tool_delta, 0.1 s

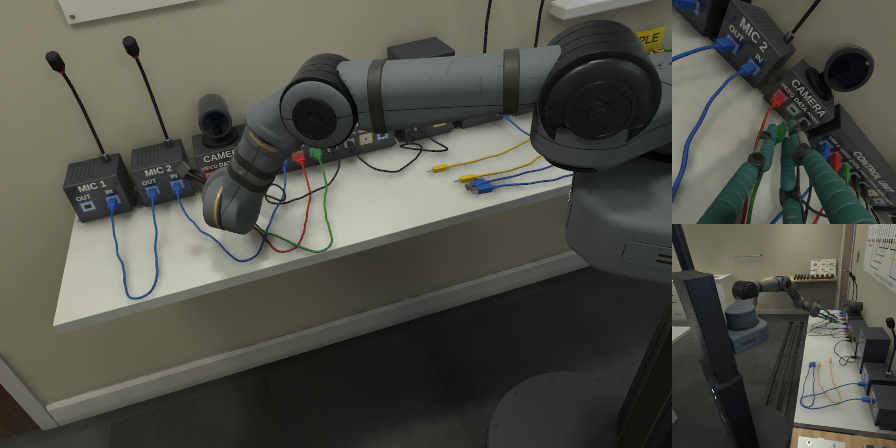R -276 572 859, -25 46 85, -12 -89 44, 20. Base. Camera 1389, -7 63 78, 99 11 0

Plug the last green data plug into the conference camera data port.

R500509516501500499489 B500500500
